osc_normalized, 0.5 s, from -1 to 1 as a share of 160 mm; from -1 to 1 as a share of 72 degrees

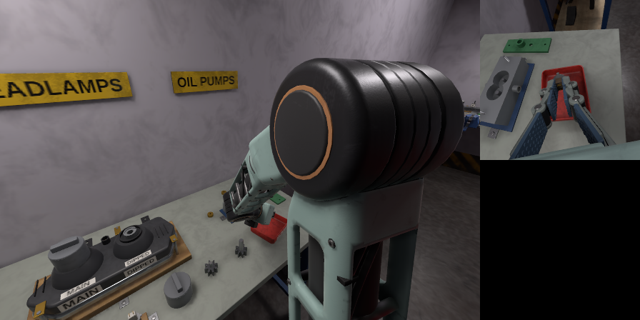R 494 -143 110, 50 -56 -66, -75 -67 0, 11. Base. Camera 8 110 593, 86 -25 -44, -28 -96 0

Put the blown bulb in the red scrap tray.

[0.035, -0.010, -0.220, 0.000, 0.000, 0.000, 1.00, 0.000, 0.000, 0.000]
